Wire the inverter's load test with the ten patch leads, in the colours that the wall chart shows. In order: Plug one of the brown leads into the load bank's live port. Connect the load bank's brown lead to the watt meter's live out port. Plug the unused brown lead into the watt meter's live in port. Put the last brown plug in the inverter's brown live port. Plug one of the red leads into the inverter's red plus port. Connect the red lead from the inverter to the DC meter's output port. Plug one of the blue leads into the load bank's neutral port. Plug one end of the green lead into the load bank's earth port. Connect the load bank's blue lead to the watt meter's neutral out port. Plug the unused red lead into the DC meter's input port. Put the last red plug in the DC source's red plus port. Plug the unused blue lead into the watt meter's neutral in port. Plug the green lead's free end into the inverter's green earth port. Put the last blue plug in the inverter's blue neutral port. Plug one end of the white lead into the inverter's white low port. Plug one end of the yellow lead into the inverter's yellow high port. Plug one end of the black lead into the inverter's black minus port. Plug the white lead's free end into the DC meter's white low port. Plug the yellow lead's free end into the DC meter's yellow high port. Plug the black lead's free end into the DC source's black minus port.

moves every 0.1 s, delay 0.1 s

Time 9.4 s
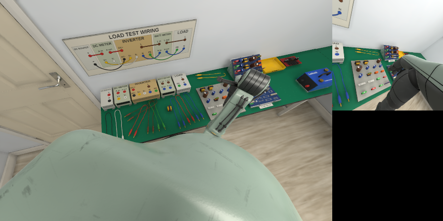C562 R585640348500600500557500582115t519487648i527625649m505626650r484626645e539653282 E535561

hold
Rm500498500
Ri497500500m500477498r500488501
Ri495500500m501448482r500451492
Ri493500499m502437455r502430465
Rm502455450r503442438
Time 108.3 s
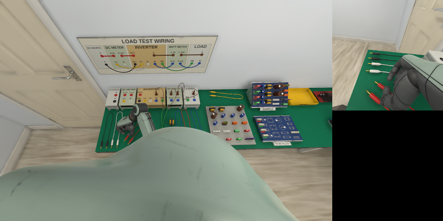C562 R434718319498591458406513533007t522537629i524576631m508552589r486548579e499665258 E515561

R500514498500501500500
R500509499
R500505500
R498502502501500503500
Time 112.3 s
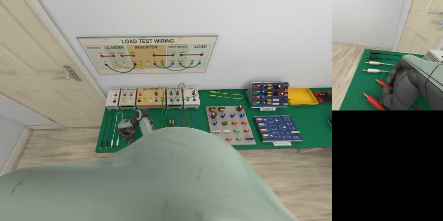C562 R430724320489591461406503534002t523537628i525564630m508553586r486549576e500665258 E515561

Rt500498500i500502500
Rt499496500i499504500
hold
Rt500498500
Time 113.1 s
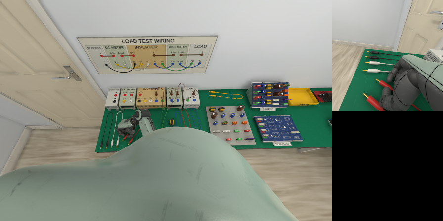C562 R430724319490591461405503532007t522536629i524573630m508552588r486549578e500665258 E515561

R501502496t500502500
Rt500503500r500500502
Rt500503499i500498499r500500501
Rt501505498i501495498m500500497r500500497
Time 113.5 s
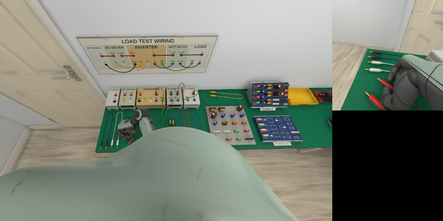C562 R431725319490591460405503531004t522539628i524572630m508552589r486549579e499665258 E515561

R500502499t501506497i501494497m500500496
Rt501504499i501497499m500500496r500500496
Rt500499501i500501501m500500496r500500497
Rt499496502i499502502m500500496r500500497
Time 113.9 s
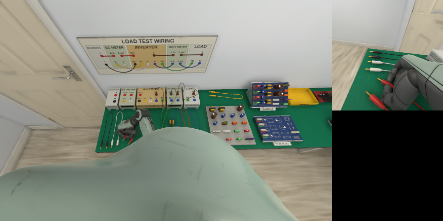C562 R431725319490591460405504531000t523542627i525569629m508553584r486549575e499665258 E515561

Rt499498501i499501501m500500499r500500499
Rt500504499i500496499m500500501
Rt501513495i502488495m499500500r500501500
Rt503519490i504482490m500501498r500501498
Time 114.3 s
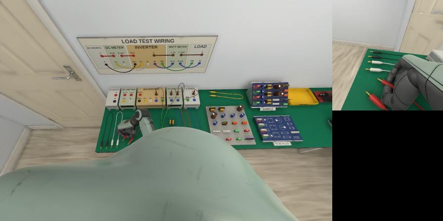C562 R431725319490591460405504531000t522543627i525567629m508553582r486549573e499665258 E515561

Rt502517491i503484491m500500496r500501497
Rt503518490i504483489r500501497
Rt503516492i503485491m500500497r500501497
Rt503518490i503483489m500501497r500501497
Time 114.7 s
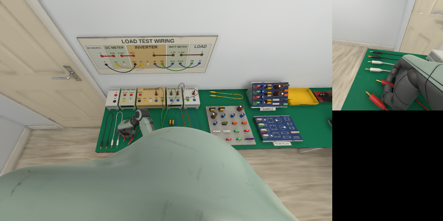C562 R431725319490591460405504531000t522544627i525567629m508553579r486551570e499665258 E515561

Rt503519489i504482488
R500500500
R500493501502500499500t503519490
R501485503504501498500t503517491i503483490m500501499r500501499
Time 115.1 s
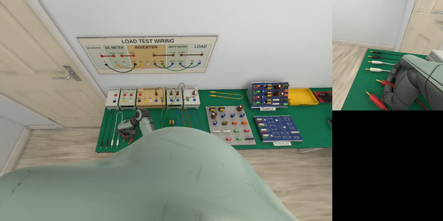C562 R431724319491592461405504531000t522544627i525567629m508554576r486551568e500665257 E515561

R502480507507501496500t503513493i503487492
R503477511510501495500t502511494i502489493
R503475516513502493500t502513493i502487492
R504474519515503492500t503515492i503485490
